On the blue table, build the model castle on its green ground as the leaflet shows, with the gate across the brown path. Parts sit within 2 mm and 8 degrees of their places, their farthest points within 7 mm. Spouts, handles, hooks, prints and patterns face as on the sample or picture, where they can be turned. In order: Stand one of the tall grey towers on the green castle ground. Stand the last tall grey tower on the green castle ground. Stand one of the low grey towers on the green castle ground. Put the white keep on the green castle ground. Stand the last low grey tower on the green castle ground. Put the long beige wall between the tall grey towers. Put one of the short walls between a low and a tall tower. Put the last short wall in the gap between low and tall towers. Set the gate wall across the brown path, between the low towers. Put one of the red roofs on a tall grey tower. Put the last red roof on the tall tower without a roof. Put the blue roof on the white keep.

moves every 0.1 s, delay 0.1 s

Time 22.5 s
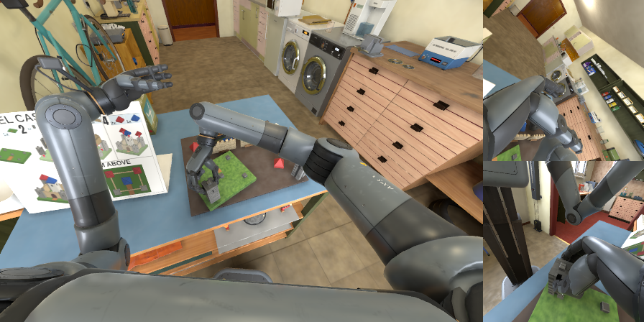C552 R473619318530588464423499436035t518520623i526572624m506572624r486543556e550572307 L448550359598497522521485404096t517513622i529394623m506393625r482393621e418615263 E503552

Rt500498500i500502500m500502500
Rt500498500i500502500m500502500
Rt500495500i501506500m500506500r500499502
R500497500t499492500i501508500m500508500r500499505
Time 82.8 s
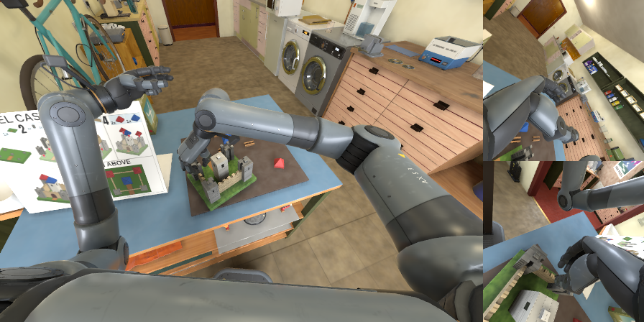C552 R468604331503599516416511447016t517530623i525563624m506563625r487540567e568562309 L451553362597507522523485404062t517494624i527417625m506415625r487460567e416613265 E503552

R527471512492516497500 L525527527496500517500t500489500i499512500m500512500
R532476513491516497500 L528528529497500517500t500490500i499512500m500512500
R534480513491516497500 L528529530497500517500t500490500i500505500m500511500
R536484514491516498500 L528529530497500517500t500490500i500505500m500505500
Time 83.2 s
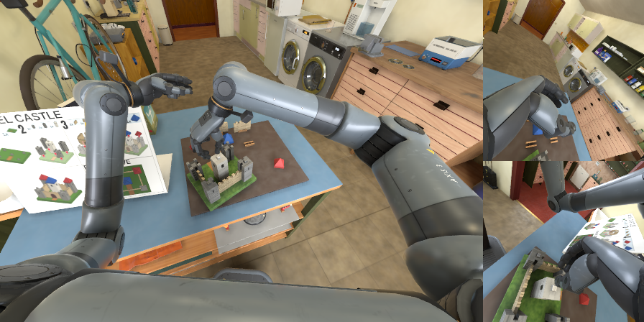C552 R481593336510600501406510468016t517530623i525563624m506563625r487540567e577558308 L462566374593532520525486404035t517482624i526431625m506429625r487460567e414608273 E503552

R537487514491515499500 L528529529497499516500t500501500i500501500m500501500
R538490515491515499500 L528529529497499516500t500493498i499507499m500505498r500500499
R539492515491516499500e524494490 L528529529497500517500t500497500i500501500m500502500r500499500
R539493515491516500500e525494488 L529529530497500517500t500492498i500502499m500503499
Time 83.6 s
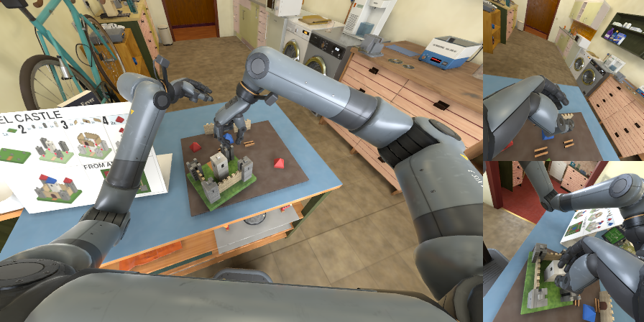C552 R498588342510598485401508491016t517530623i525563624m506563625r487540567e588556304 L474580387581555517528489405024t517475623i525435624m506434624r487460566e417602284 E503552

R539495515491516501500 L529530530498500517500t500501501i500498501m500499501r500500501
R540497515491516501500 L529530529498500517500t500498500i500501500m500501500
R540497515492515501500 L529530529497499516500t501492498i500505499m500504499r500500498
R540498514492515502500 L529531529497499516500t500499500i500499500m500499500r500500499
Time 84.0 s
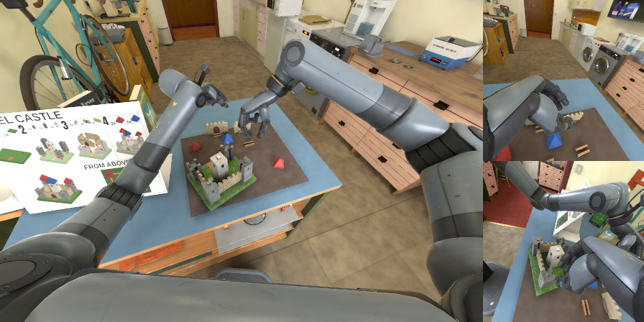C552 R515586348503596471401507514016t517530623i525563624m506563625r487540567e598556298 L485595400565575514530492405021t517472623i525435624m506434624r487460567e425595295 E503552

R540499514492516503500 L529532528497500516500r500500501
R541500514492516503500 L529532528497500516500i500496501m500497501r500500501
R541501514492516504500e516496487 L529533528498499517500t500503501
R541501514492516504500e515498486 L528534525498499517500
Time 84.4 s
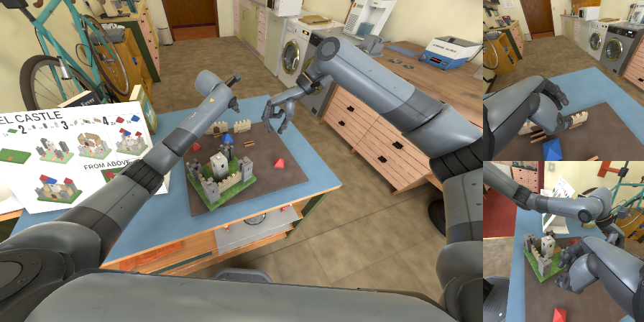C552 R532586354489591460407505537016t517530623i525563624m506563625r487540567e606556291 L496610413543590510532495405023t517473623i525433625m506433624r487460567e441586306 E503552

R541501514493516504500e513500487 L526534521497500516500t500501500
R541501514493515505500e511500488 L519529515497500514500e545468511
R540500513493515506500 L511523508498500513500
R540500512494516506500 L503512503499500508500
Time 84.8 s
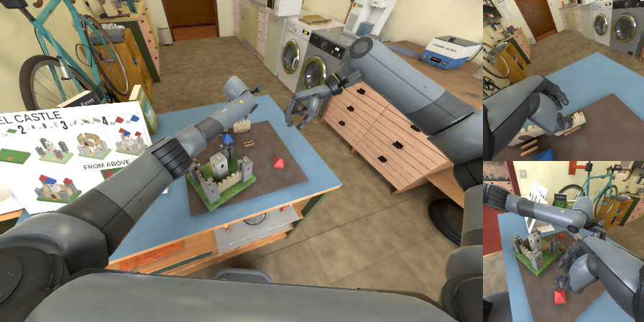C552 R549586360472585455418503557016t517530623i525563624m506563625r487540567e611556286 L503623420522597506532498405024t517474623i525433625m506433625r487460567e460573311 E503552

R540501512494516505500 L502504500
R540501513494516506500
R540502513495516507500
R540503513496515507500
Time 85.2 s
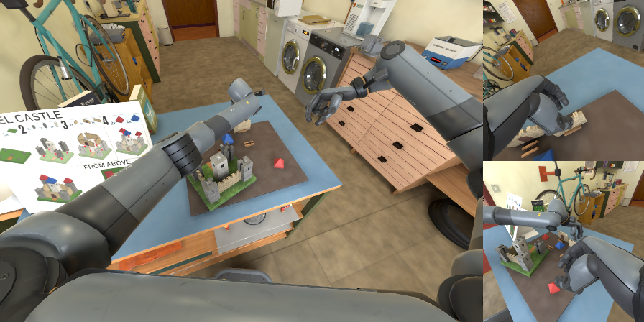C552 R567586366453577457435502576016t517530623i525563624m506563625r487540567e615557282 L504623420520598506532499405024t517474623i525433625m506433625r487460567e464571311 E503552

R541503512496515507500e504498495
R538504511496516507500
R532504509496516508500
R525505506497516508500
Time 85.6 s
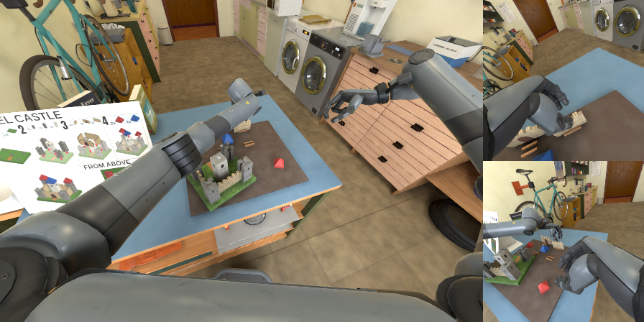C552 R583588372435568466454501589016t517530623i525563624m506563625r487540567e616557279 L504624420520598506532499405024t517474623i525433625m506433625r487460567e464571311 E503552

R519505504498516508500
R510503502499510505500
R503501501500504502500
L499500500
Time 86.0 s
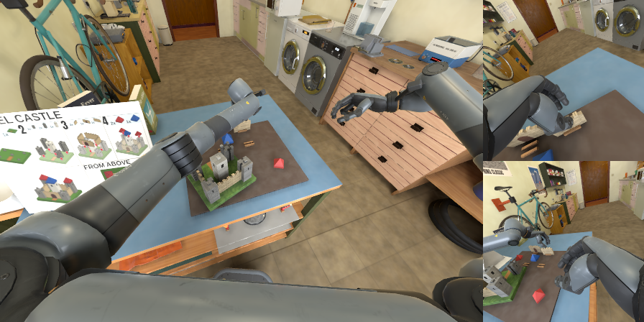C552 R588589374425562476469499595016t517530623i525563624m506563625r487540567e618559275 L503624420520598506532499405025t517474623i525433625m506433625r487460567e463572311 E503552

R499500500
hold
hold
L501508498501500501500
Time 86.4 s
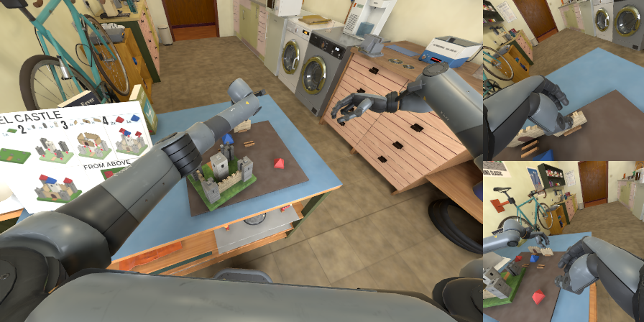C552 R588589374425562476469499595016t517530623i525563624m506563625r487540567e619559275 L503624420520598505532499405025t517474623i525433625m506433625r487460567e464572311 E503552

L501517497t500498500i500503500m500503500
L500519498i500502500m500501500
L500516500t500494499i500504499m500503499r500500498
L500511500t500497500i500504500m500504500r500501500
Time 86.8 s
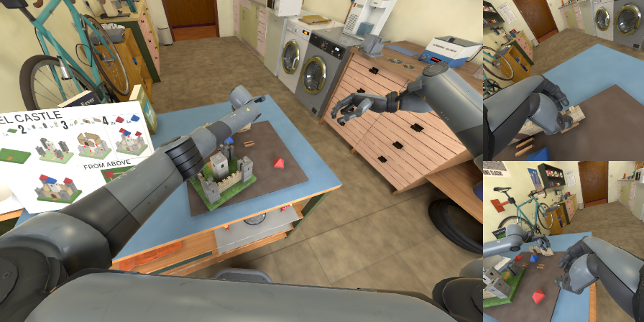C552 R588589373425562476469499595016t517530623i525563624m506563625r487540567e619559275 L503631419519598506532500405020t517471623i525435625m506434624r487459566e466573310 E503552

L501506499t500497500i500505500m500505500
L500503499t500498501r500500501
L499502500t500497500i500505500m500505500
Lt500496500i500505500m500505500
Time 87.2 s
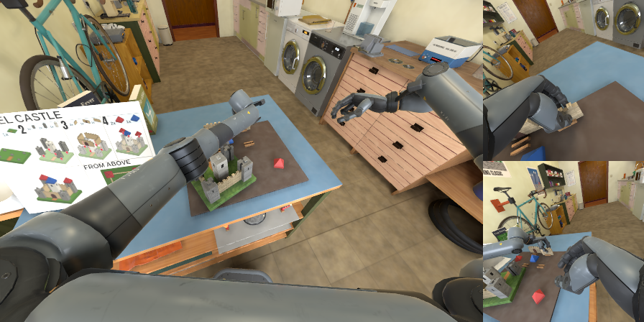C552 R588589374425562476469499595016t517530623i525563624m506563625r487540567e619559275 L503633419519598506532500405012t517468624i525440625m506440624r487460566e468573309 E503552

Lt500495500i500505500m500505500
Li499506500m500505500
Lt500501500i500503500m500503500
L500499500t500495499i500503499m500502499
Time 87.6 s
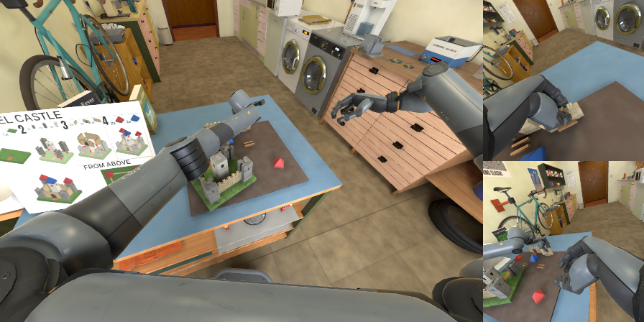C552 R588589374425562476469499595016t517530623i525563624m506563625r487540567e619559275 L504633419519598506532500405005t517466624i524445625m506444625r487460567e468573309 E503552

L500492500500501500500t501489497i500504498m500503498r500500497
L500481499500503500500t501485495i500505497m500504497
L499469498500509500500m500505497r500500497
L499460495500515500500t502486495i499508497m500507497r500500497
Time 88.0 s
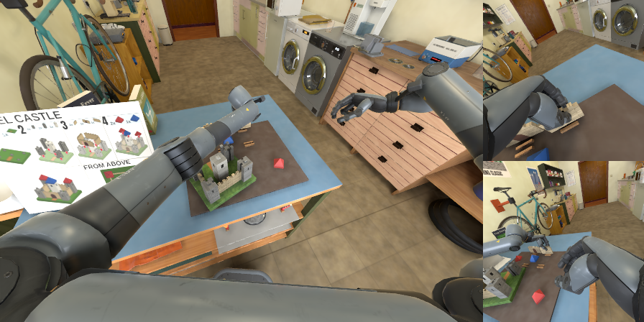C552 R588589373425562476469499595016t517530623i525563624m506563625r487540567e619559275 L504625419519598505526500403003t517464623i524444625m506444624r487460564e460574310 E503552

L497456489500518500500r500500497
L497455482500519500500e462501503
L497459474500519500500t501487496i499509497r500500497e461502500
L496465466499518500500
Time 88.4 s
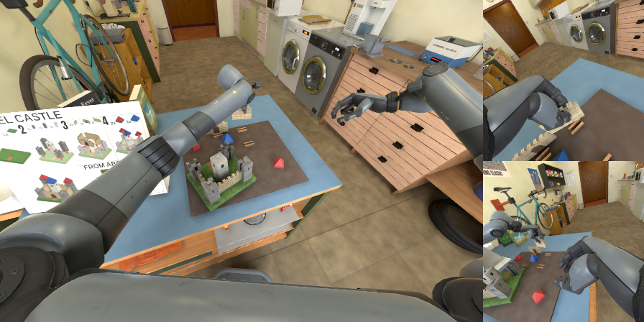C552 R588589374425562476469499595016t517530623i525563624m506563625r487540567e619559275 L503607411520598500499501400003t517464623i524444625m506444625r487460561e444576311 E503552

L495473460499518500500
L495481456499519500500r500499498
L495489452499519500500
L495495451498519500500
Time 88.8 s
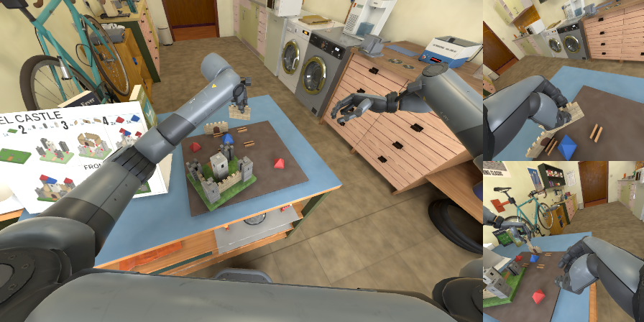C552 R588589374425562476469499595016t517530623i525563624m506563625r487540567e619559275 L501598392519598495471501404003t517464623i524445625m506445624r487459558e429582306 E503552

L495499451498519500500r500499499
L495501451499518500500
L495502451499518500500
L495502451498519500500e476507483
